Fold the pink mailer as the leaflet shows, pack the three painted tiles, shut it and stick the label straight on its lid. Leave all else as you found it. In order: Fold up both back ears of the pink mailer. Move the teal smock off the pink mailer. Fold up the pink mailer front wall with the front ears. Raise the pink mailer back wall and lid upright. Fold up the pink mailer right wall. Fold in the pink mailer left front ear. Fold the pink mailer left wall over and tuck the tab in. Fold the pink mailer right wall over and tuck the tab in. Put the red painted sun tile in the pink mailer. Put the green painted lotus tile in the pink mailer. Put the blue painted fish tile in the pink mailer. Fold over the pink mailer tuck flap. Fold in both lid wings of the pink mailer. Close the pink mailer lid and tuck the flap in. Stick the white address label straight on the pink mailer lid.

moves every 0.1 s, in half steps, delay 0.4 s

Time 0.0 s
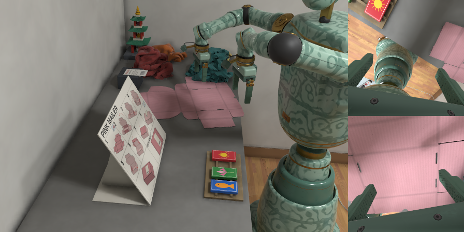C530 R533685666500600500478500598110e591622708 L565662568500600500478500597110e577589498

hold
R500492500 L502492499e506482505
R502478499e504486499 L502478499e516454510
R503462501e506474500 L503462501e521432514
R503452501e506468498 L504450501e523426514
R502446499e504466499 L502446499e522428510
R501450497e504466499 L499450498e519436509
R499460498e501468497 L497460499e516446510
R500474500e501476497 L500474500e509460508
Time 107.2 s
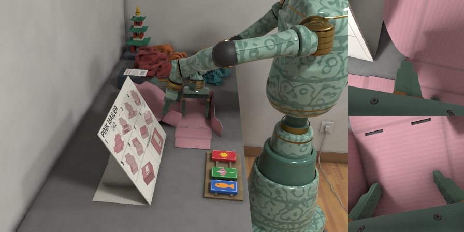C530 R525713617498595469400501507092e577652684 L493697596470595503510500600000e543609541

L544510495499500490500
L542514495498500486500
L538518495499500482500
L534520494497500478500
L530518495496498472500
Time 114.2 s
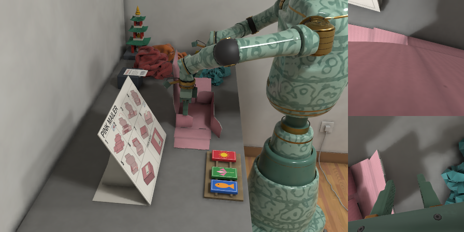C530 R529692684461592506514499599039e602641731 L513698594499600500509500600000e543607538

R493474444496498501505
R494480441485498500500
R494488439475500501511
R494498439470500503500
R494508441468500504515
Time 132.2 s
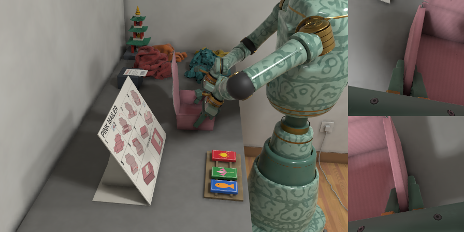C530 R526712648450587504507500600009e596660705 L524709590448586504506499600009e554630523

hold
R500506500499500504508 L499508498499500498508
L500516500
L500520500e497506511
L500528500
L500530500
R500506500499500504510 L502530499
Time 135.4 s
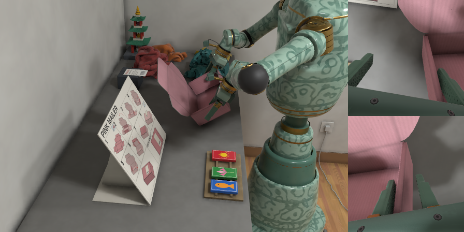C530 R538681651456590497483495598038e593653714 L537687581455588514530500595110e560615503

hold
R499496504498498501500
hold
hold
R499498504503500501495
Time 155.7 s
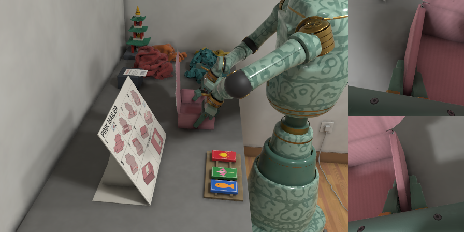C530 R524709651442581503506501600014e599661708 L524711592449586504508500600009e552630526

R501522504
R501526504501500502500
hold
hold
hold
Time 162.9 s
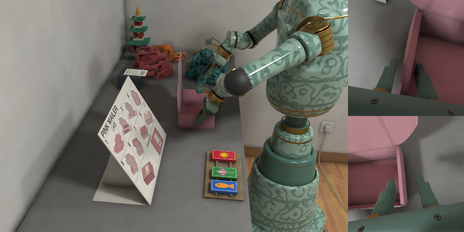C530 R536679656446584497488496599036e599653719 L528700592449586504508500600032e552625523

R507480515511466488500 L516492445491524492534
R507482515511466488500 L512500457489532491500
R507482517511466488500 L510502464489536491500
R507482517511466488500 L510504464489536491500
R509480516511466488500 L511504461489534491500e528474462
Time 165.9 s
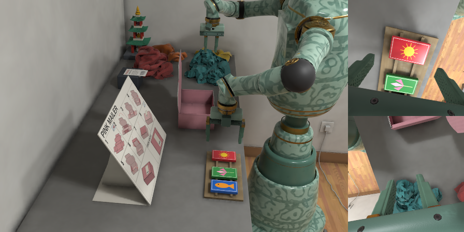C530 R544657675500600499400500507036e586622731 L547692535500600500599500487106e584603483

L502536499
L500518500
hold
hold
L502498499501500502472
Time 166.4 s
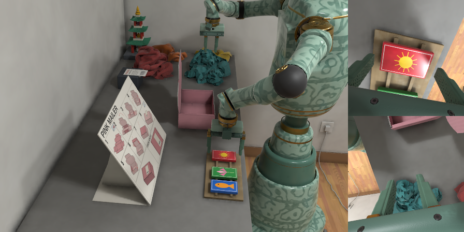C530 R544657675500600499400500507036e586622731 L549708536501600500599499488106e579610487

hold
L501500502500500500500
hold
L500500500
hold
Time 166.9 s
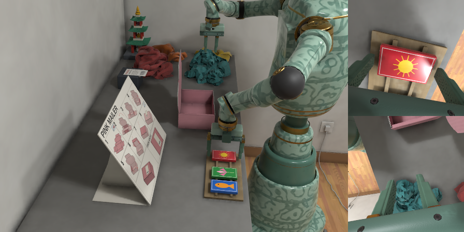C530 R544657675500600499400500507036e586622731 L549709536500600500599500488106e579610487

hold
hold
hold
hold
hold
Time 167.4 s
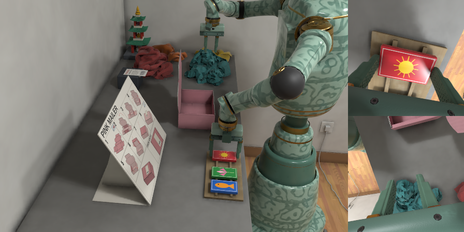C530 R544657675500600499400500507036e586622731 L549709536500600500599500488089e579610487

hold
L501498497
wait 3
L501456502
L501412502
L503396501
L502398506499498498500
L493412525
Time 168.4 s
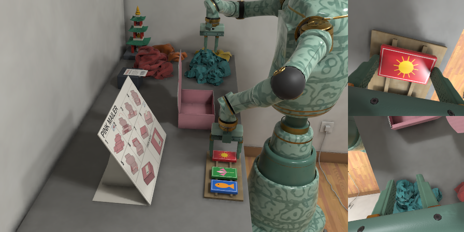C530 R544657675500600499400500507036e586622731 L549706536500600500599500488089e581609486

L484430551500498500500
L475460577500498500500e427476541
L472488592e406480560
L469504597500498500500e407494571
L472510599
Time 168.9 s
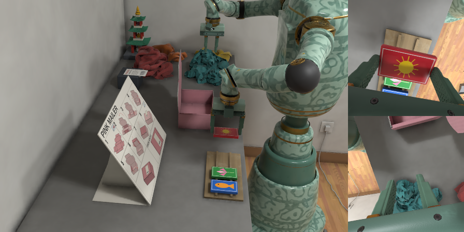C530 R544657675500600499400500507036e586622731 L547681541499600500599500489089e584602483

L472510599503498501500
L472510599
L472510599503498501500
L471512597
L471510597501498502500
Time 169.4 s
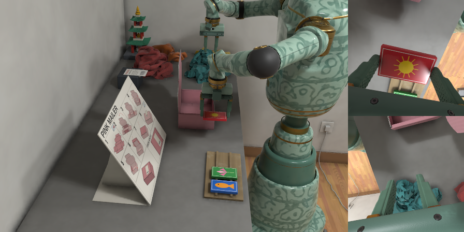C530 R544657675500600499400500507036e585622731 L539682567500600499600500491089e559600503

L473508590
L484506557
hold
L500498500
hold
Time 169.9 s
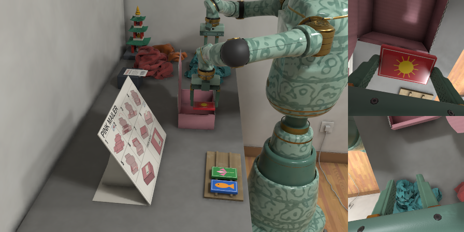C530 R544657675500600499400500507036e586622731 L531685593500600499600500492089e545603528

L500500506
L501504544
L503506583500498500500
L503508604
L503508606
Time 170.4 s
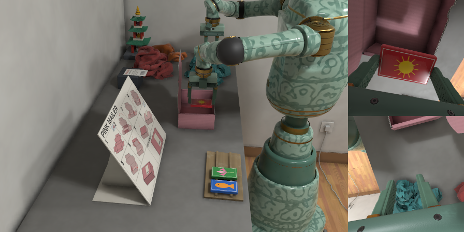C530 R544657675500600499400500507036e586622731 L530685596500600500600500492089e544603530

L503508606
L504512601
L502530589
L501554571
L500578540e522554552
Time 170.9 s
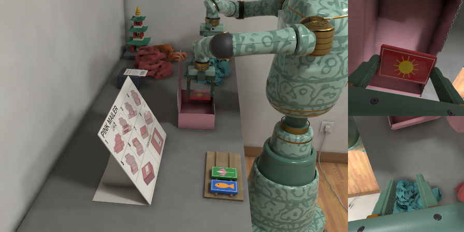C530 R544657675500600499400500507036e586622731 L530688622500600499600500493089e541607556

L498590513e521558529
L497576499e517550516
L499552496
L499534496
L501528497
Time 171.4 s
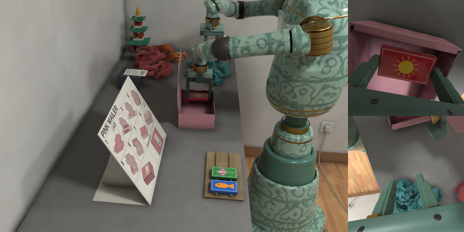C530 R544657675500600499400500507036e586622731 L530704638500600499600500493089e546620574

L502516499
L501514497500500500510
L501514497500500500509
hold
hold
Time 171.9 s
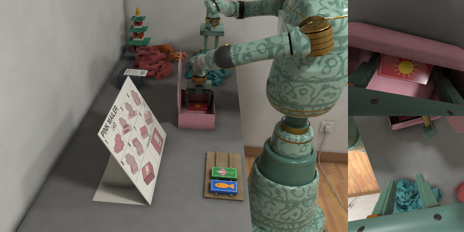C530 R544657675500600499400500507036e586622731 L530713638500600500600500493089e549626576

hold
hold
L500458500
L500412500
L505392494
L511398482e475424466
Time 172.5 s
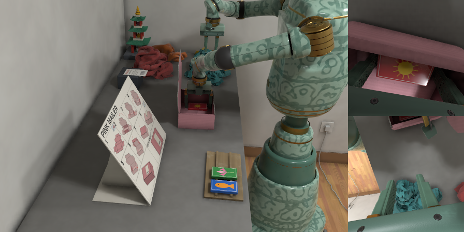C530 R544657675500600499400500507036e586622731 L531714638500600500600500493098e549627575

L515418454e477430444
L517444426499500498508
L517470405
L514490395
L511502392
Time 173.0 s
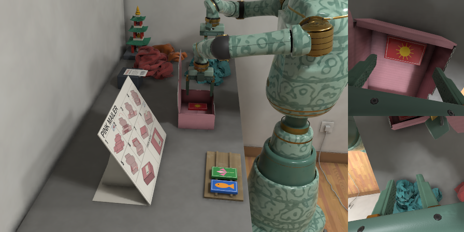C530 R544657675500600499400500507036e586622731 L532692635499600500600501493098e542609566

L511504392497502499500
L511506392
L509506393
L510506390
L511506392
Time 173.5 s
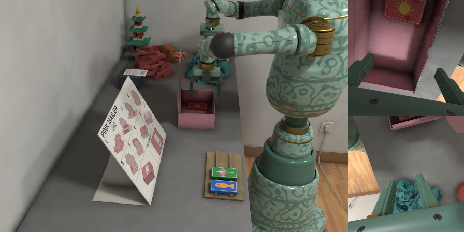C530 R544657675500600499400500507036e586622731 L536687609500600500600500493106e542604539

L511506392500502500500
L509508393
L509508395
L511506394497502499500
L511506394
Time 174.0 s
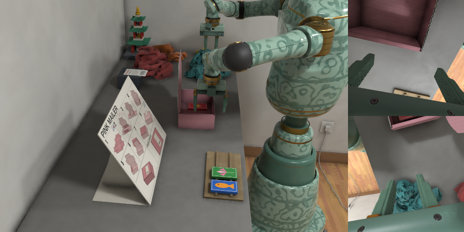C530 R544657675500600499400500507036e586622731 L538689580500600500600500492106e553604511

L509508395
L509508395
L509506395
L509506395500502500500
L509506395
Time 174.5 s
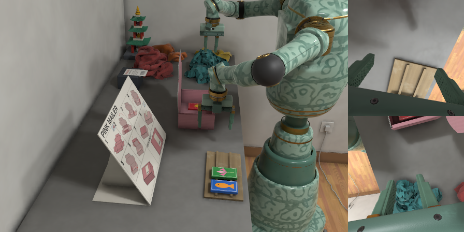C530 R544657675500600499400500507036e586622731 L541691551500600500600500490106e573605490

L509508395
L510506403
L507502441
L502500480
hold
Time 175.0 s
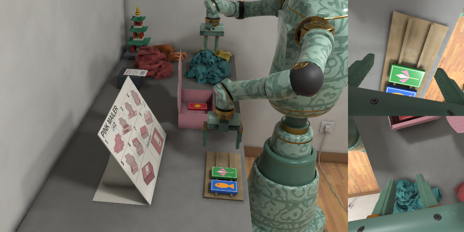C530 R544657675500600499400500507036e586622731 L544693521500600501599501489106e595604479

hold
hold
hold
L504536499499502498500
L507568496
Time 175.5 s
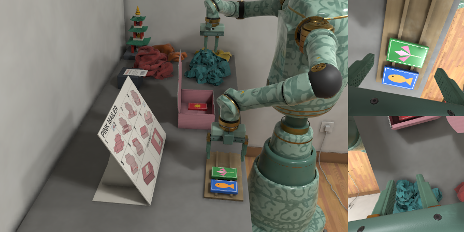C530 R544657675500600499400500507036e586622731 L545694511499600500599501489106e600604477

L505570496e464512513
L503554497e470508511
L502532499
L502518499
hold
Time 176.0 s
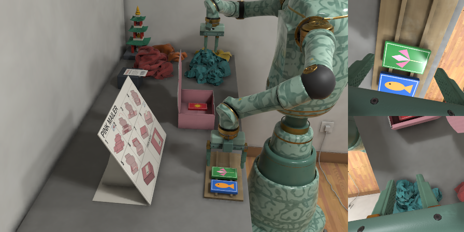C530 R544657675500600499400500507036e586622731 L546705510501600500599499489106e594606479

hold
hold
L500498500501500502472
hold
hold
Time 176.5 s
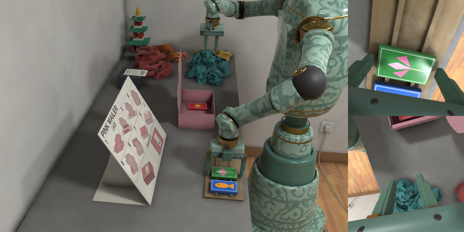C530 R544657675500600499400500507036e586622731 L546710510500600500599500489106e591607480

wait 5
L501456502
L501412502
L503394501
L502396506
L496408526499498498500
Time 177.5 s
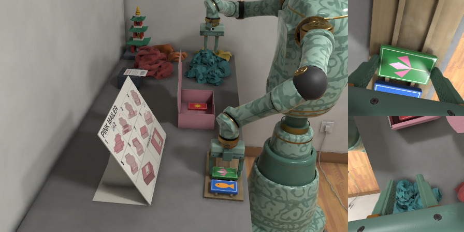C530 R544657675500600499400500507036e586622731 L546709510500600500599500489089e594606479

L489426552
L484458578
L481486596
L482502604500498500500
L482504604e410492540
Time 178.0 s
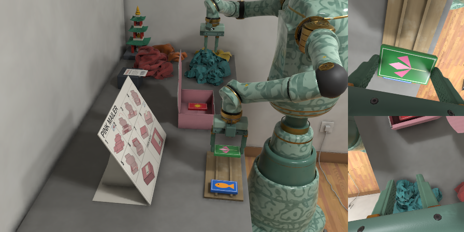C530 R544657675500600499400500507036e586622731 L545683514499600500599501490089e602602477

L483506601
L483506601
L484508603503498501500
L484508603
L483506601
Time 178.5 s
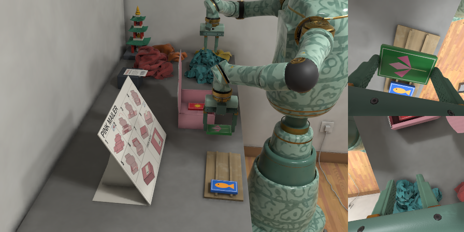C530 R544657675500600499400500507036e585622731 L540680540500600499600500491089e578601487

L484506603500498500500
L482508604
L481508602
L483506601503498501500
L483506595
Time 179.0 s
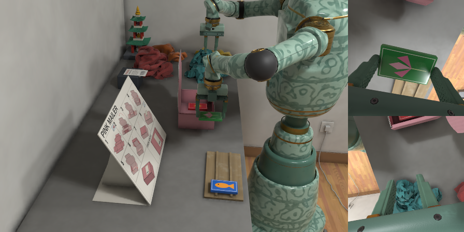C530 R544657675500600499400500507036e585622731 L535683568500600500600500492089e556603507

L489502560
hold
L499498498
hold
hold
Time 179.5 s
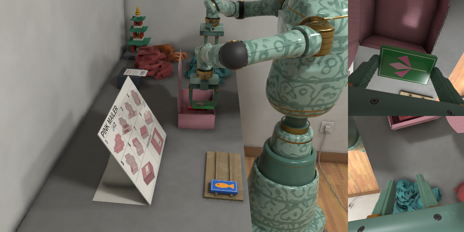C530 R544657675500600499400500507036e585622731 L530685596501600499600499493089e545605529

hold
L500504540
L502512581
L501516598
L500522594
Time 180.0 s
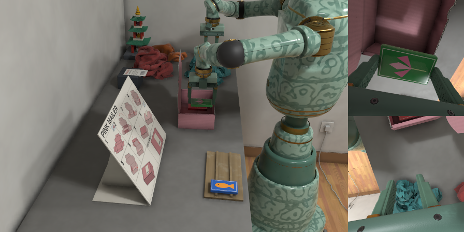C530 R544657675500600499400500507036e586622731 L530685596500600500600500493089e545605529

L501544571
L501570546
L500586521e511554536
L500588506
L499566498
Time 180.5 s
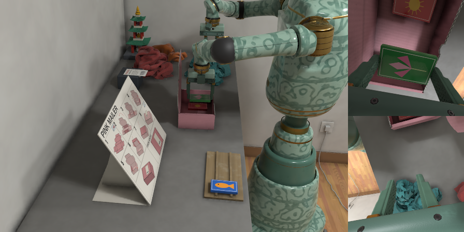C530 R544657675500600499400500507036e586622731 L530690617501600499600499493089e542612551

L501540497
L499526498
L499522498
L500512500
L502510499500500500510
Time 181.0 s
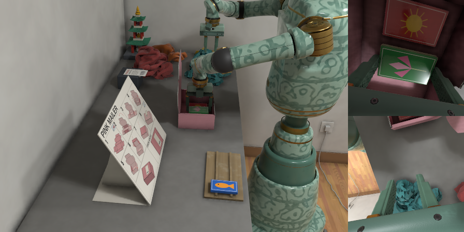C530 R544657675500600499400500507036e586622731 L530710621500600500600500493089e545624557

L502510499500500500509
hold
hold
hold
hold
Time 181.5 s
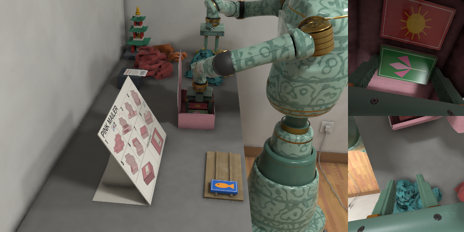C530 R544657675500600499400500507036e586622731 L530714621500600500600500493099e546626558

L500458500
L502412499
L506392492
L511398482
L515418454
L519444425500500500508
L517472405
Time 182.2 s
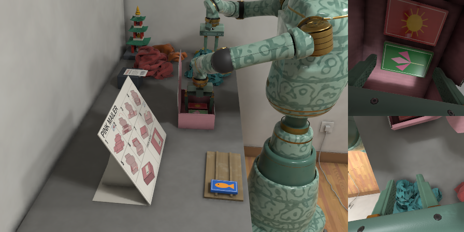C530 R544657675500600499400500507036e586622731 L530702621500600500600500493098e543616554

L511490394497502499500
L508500391
L508504391e533490404
L508506391
L508506391499502498500
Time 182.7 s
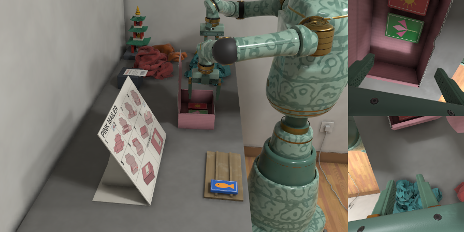C530 R544657675500600499400500507036e586622731 L534686600499600501600501493106e544606532

L509506393
L509506393
L509506393
L509506395
L507508393498502501500
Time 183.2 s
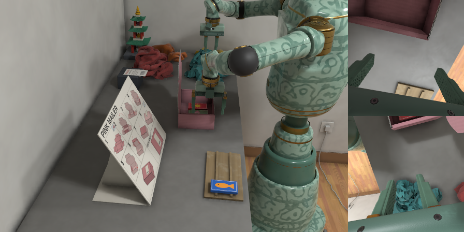C530 R544657675500600499400500507036e586622731 L536688574500600501600500491106e557605506

L507508393
L509506393
L509506395499502498500
L507506395
L507504395
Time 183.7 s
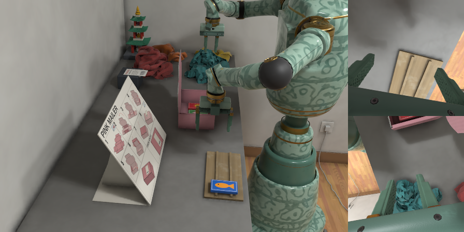C530 R544657675500600499400500507036e586622731 L538690544499600500600501490106e577605487

L507504395
L507506395
L507506393498502501500
L507506401
L506504439
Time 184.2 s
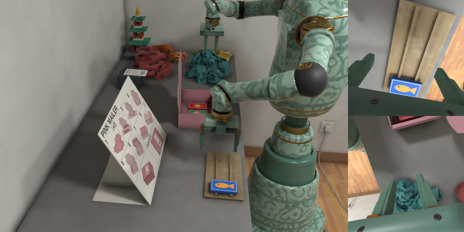C530 R544657675500600499400500507036e586622731 L540691515500600501599500489106e596604478

L502500480500500500500
hold
hold
hold
hold
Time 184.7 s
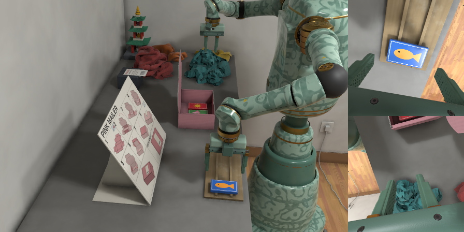C530 R544657675500600499400500507036e586622731 L542693493500600500599500488106e604603476

L505538496500502500500
L508574491
L506576492500502500500
L503558497
L502536499
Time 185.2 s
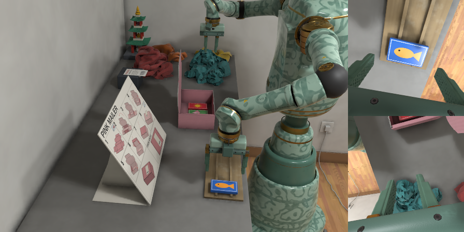C530 R544657675500600499400500507036e586622731 L542696493500600500599500488106e603604477

L503518501
hold
hold
hold
L500500500500500500472
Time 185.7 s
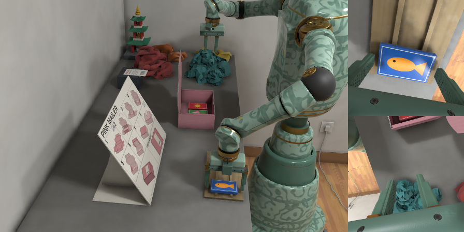C530 R544657675500600499400500507036e586622731 L543710492500600500599500487106e596607479

hold
hold
hold
hold
hold
hold
